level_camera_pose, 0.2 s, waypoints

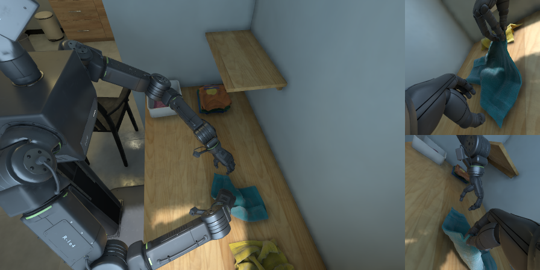R 84 750 272, 6 99 13, 39 -15 91, 0, tips 10 35 105, 18 41 105, 1 43 106, -11 38 102, -24 40 92. L 101 786 431, 4 100 -3, -86 5 51, 40, tips 13 -13 104, 18 -66 105, 3 -66 105, -11 -66 102, -23 -68 92. Base. Camera 864, 1 78 62, 100 -2 0
R521688318506599513539485591000t500500500i500500500m500500500r500500500l500500500 L525696358504600497414505551040t500500500i500500500m500500500r500500500l500500500 B500500500

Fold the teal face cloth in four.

R520691319506599513540485590000t508535479i498481489m503489494r500501500 L526707356500600500404500529040
